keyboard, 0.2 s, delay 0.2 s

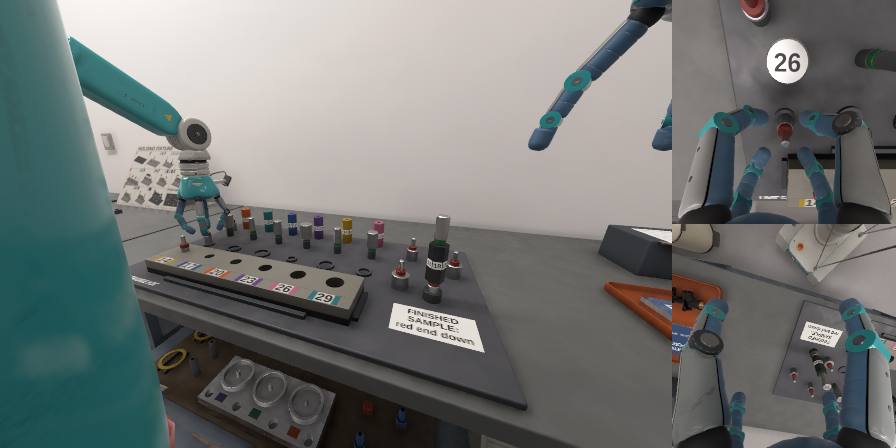R 231 -13 160, 0 100 0, -64 0 77, 126, tips 0 -73 123, 72 0 123, 0 72 123, -72 0 123. L -322 175 526, 1 100 -1, 91 0 42, 44, tips 0 29 123, 29 0 123, 0 -29 123, -29 0 123. Base. Head 50 18. Camera 1081, 0 30 95, 100 0 0

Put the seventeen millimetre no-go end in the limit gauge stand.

L> d1 f1
